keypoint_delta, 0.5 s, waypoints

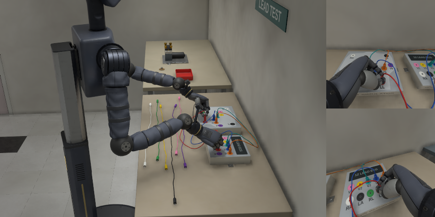R 237 919 1541, 35 78 52, 83 0 -56, 0, tips 15 38 123, 16 55 125, 6 44 73, -10 40 65, -21 39 59. L 205 918 1840, 17 78 -60, -96 0 -27, 0, tips 15 -38 124, 16 -55 125, 6 -44 73, -10 -41 65, -21 -39 59. Base. Camera 1008, -1 43 90, 100 2 0

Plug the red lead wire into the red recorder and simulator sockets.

R500504500t501512496i502488496m500500494r500500494l501500495 L501506500496499498505499501t501493498i501507498m500500499r500500499l500500499
